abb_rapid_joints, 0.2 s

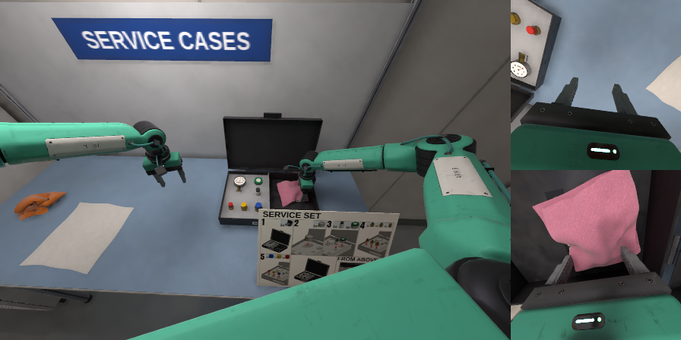R joints 80 53 -114 89 -97 58 -33, 580 -374 28, 0 -1 -100, 96 -28 0, 90. L joints 106 32 -122 95 -78 66 -122, 621 178 222, 1 0 -100, -3 100 0, 65. Torso joints 779. Base. Head -14 46. Camera 135 -21 721, 67 -17 -72, -25 -97 0
T_ROB_R: MoveAbsJ [80.1,52.6,-114.2,89.3,-97.3,58.0,-33.4], vmax, fine, tool0;
T_ROB_R: g_MoveTo 90.2;
T_ROB_L: MoveAbsJ [106.2,32.3,-121.8,94.7,-77.8,66.3,-122.2], vmax, fine, tool0;
T_ROB_L: g_MoveTo 65.4;
Set_torso [778.6];
Set_base [0.0,0.0,0.0];
Set_head [-14.4,45.8];

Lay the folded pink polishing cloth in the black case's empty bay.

T_ROB_R: MoveAbsJ [81.3,53.4,-113.8,90.6,-97.1,59.4,-33.2], vmax, fine, tool0;
